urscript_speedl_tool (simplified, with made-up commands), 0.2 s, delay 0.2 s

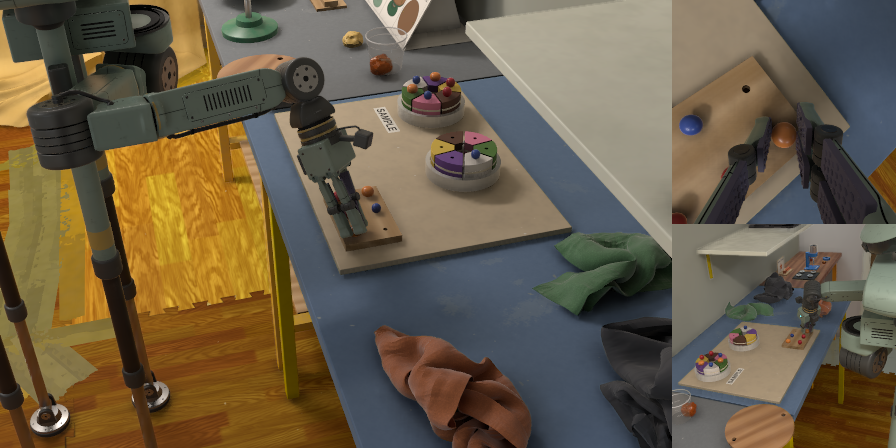R 5 861 1195, 35 87 -35, -41 -20 -89, 21. Base. Camera 911, -2 59 81, 100 3 0

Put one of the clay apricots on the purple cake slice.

speedl(in_tool([0.079, -0.022, -0.115, 0.00, 0.00, 0.00]), a=5)
rq_move(254)
set_base([0.000, 0.000, 0.00])
